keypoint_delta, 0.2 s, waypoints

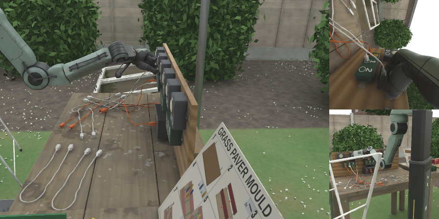R -20 388 1429, 83 52 19, -13 -15 98, 2, tips 22 40 130, 24 69 132, 8 54 75, -14 52 68. Base. Camera 613, 1 38 92, 100 -3 0

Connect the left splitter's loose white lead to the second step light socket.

R499500500501501496500499505t500499500i500501500m500500500r500500500 B500500500
